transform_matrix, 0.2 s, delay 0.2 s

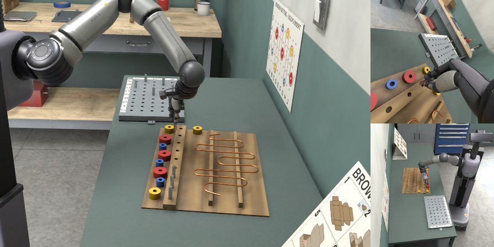R 278 -445 87, 0 0 -100, 78 63 0, 2, tips 13 31 104, 20 44 106, 5 47 105, -8 35 51. Base. Camera -938 -889 689, 86 29 -43, 34 -94 4
matrix: -0.631 0.776 -0.002 0.278 0.776 0.631 0.001 -0.445 0.002 -0.001 -1.000 0.087; gripper: 0.002; thumb: 0.013 0.031 0.104; index: 0.020 0.044 0.106; middle: 0.005 0.047 0.105; ring: -0.008 0.035 0.051
base: 0.000 0.000 0.000

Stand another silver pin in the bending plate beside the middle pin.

matrix: -0.630 0.777 0.001 0.393 0.777 0.630 0.003 -0.399 0.001 0.003 -1.000 0.087; gripper: 0.000; thumb: 0.014 0.036 0.103; index: 0.019 0.041 0.105; middle: 0.005 0.045 0.104
